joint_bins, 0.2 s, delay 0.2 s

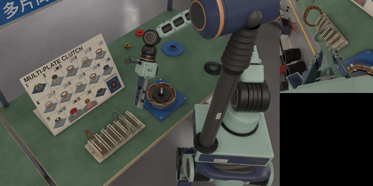R joints -3 58 67 113 -18 50 -37, 136 395 138, -61 15 -78, 76 39 -52, 32. Torso joints 349. Base. Camera -616 339 1130, 63 4 -78, 7 -100 0

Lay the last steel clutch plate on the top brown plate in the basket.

131 149 131 131 125 120 108 59 128 128 128 128
